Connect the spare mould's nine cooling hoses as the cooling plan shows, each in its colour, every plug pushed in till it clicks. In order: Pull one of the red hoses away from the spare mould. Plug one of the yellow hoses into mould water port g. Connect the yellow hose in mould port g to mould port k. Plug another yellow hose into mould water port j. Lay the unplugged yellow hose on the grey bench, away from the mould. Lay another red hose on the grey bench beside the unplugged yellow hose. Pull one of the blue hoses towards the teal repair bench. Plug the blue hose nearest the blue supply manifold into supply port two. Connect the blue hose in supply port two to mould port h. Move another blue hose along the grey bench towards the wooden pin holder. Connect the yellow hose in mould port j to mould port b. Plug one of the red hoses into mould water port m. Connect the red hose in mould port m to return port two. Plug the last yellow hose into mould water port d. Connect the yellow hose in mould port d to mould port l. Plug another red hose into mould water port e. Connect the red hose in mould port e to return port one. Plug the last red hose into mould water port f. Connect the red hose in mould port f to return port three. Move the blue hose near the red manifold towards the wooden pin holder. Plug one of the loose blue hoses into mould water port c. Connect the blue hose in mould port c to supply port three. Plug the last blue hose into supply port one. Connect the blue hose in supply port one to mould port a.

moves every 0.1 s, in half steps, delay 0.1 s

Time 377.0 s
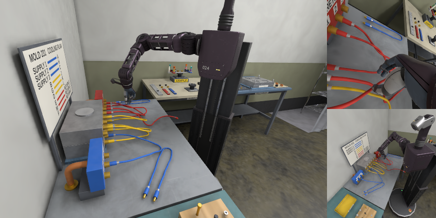C526 R450607484497594466523533591027t513520604i520559605m506559605r492534556l482533550e472515521

R606502540485576489500
R606500540484574492500e561478568
R606500540485574491500
R609500539485576491500
R608500540487576490500
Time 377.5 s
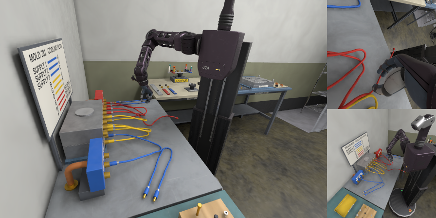C526 R477607495479590461577539550027t513520604i520559605m506559605r492534556l482533550e486508538

R604500537485576489500e580476551
R606500536485576489500e593482552
R603500533484572492500e591484542
R576504527488554496500e517474504
R542508522496534502500e406470446
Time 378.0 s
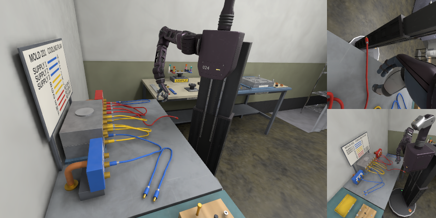C526 R504607505462587469592535484027t513520604i520559605m506559605r492534556l482533550e508502550

R534506508494526496500e361494415
R536506498491524493500e387528421
R542504502490526496500e417548435
R542512513494526500500e433576437
R546538516490532498500e441628431
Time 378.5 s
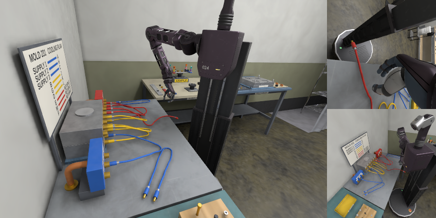C526 R514608509457587475585530457027t513520604i520559605m506559605r492534556l482533550e483503534

R548566517486538493500e469666437
R542580513484534492500e508654462
R536578509486526493500e534616488
R527566508490518496500e537578500
R519548505492512497500e530550505
